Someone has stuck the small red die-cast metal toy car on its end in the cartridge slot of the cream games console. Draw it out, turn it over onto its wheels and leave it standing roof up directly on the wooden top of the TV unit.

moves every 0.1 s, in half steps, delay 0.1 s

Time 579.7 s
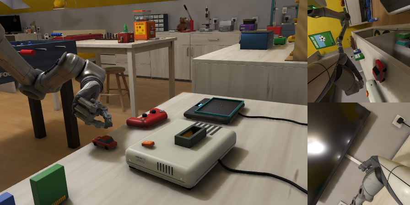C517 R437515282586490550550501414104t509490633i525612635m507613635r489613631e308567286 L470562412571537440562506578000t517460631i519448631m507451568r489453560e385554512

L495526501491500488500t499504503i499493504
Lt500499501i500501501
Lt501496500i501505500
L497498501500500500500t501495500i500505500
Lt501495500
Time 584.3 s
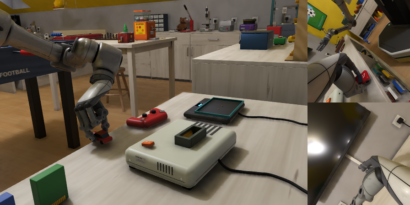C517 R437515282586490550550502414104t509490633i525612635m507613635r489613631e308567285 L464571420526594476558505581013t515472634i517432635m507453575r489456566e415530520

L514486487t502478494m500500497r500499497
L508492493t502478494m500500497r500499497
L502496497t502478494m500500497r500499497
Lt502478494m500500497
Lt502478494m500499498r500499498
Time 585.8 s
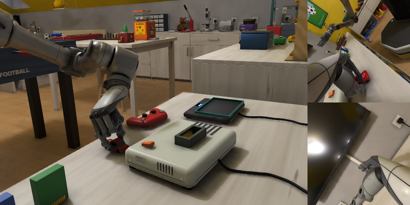C517 R437515282586491550550502414104t509490633i525612635m507613635r489613631e308567286 L475574412525594476558505581014t515472634i516432635m507451568r489454560e427533511

Lt501478494
L498498499t501478494
Lt501478494
Lt501478494
Lt501478494
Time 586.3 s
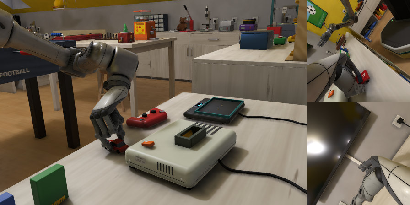C517 R437515282586491550550502414104t509490633i525612635m507613635r489613631e308567285 L475574412525594476558505581014t515472634i516432635m507451568r489454560e427534510

Lt501483496i503516495
Lt500494499i501505499
Lt500501500i500499500
hold
Lt500501500i500499500
hold
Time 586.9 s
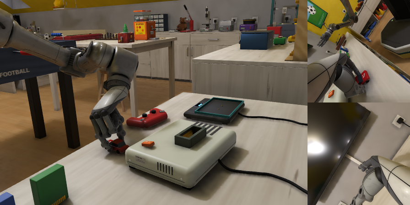C517 R437515282586491550550502414104t509490633i525612635m507613635r489613631e308567286 L475574412525594476558505581017t515474634i517430636m507451568r489454560e427534511

Lt500503500i500498500
Lt499506499i500491499m500501504r500501503
Lt499509500i500488500m500501506r500502506
Lt499509500i500487500m500500506r501503507
Lt499507500i500491500m499500507r500502507
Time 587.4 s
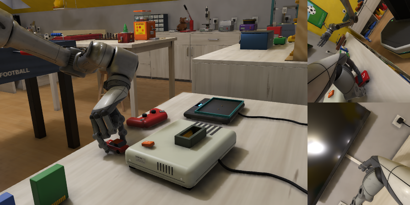C517 R437515282586491550550502414104t509490633i525612635m507613635r489613631e308567286 L475574412525594476558505581029t513481634i517420635m507452572r489455565e427534511

Lt500503500m499500506
Lm500501505r500500503
hold
L497494501
L494476503m500500501r500500501
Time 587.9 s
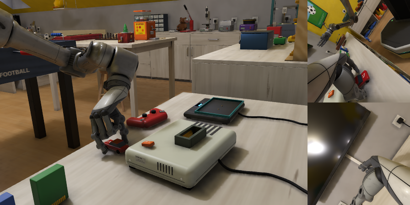C517 R437515282586491550550502414104t509490633i525612635m507613635r489613631e308567286 L475574412525594476558505581036t513486634i517413635m507453580r489457571e427534511

L493456505
L491434508
L488420509e509464512
L488416509
L490418510
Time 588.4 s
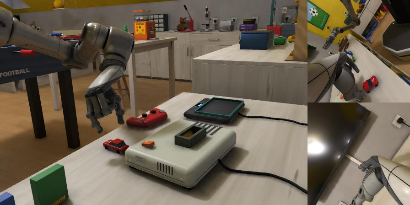C517 R437515282586490550550501414104t509490633i525612635m507613635r489613631e308567286 L473558414525594476558505581036t513486634i517413635m507453580r489457571e428527514

L491428508
L492444507
L494468503
hold
hold
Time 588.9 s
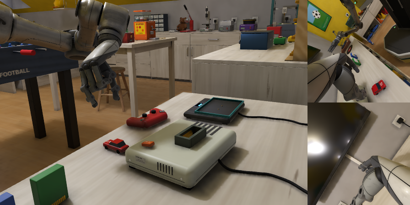C517 R437515282586490550550502414104t509490633i525612635m507613635r489613631e308567286 L471544415525594476558505581036t513486634i517413635m507453580r489457571e430518516

hold
hold
hold
hold
hold
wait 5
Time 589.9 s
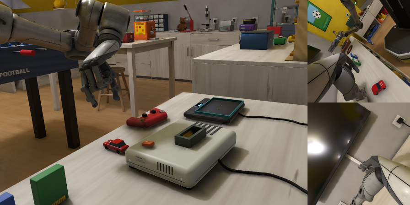C517 R437515282586491550550502414104t509490633i525612635m507613635r489613631e308567286 L471544415525594476558505581036t513486634i517413635m507453580r489457571e430518516

hold
hold
hold
hold
hold
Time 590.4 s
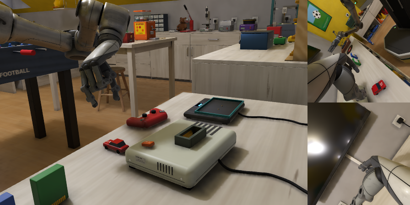C517 R437515282586491550550502414104t509490633i525612635m507613635r489613631e308567286 L471544415525594476558505581036t513486634i517413635m507453580r489457571e430518516

done
